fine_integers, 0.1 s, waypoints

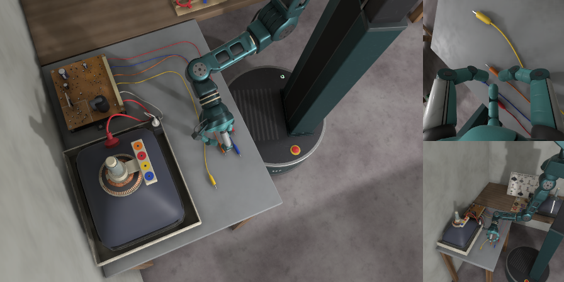R 317 314 26, -18 44 -88, 32 -82 -47, 21, tips 0 -18 137, 16 9 136, -16 9 136. Base. Camera 434 658 1066, -8 -32 -94, -99 9 5
31740,31444,2562,-26086,-4919,1343,2056,0,-1837,13655,1593,920,13645,-1643,948,13639,0,0,0

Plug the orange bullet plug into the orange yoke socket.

31627,31706,2155,-26091,-4936,1323,2097,0,-1925,13726,1559,958,13652,-1657,899,13645,-23,0,0
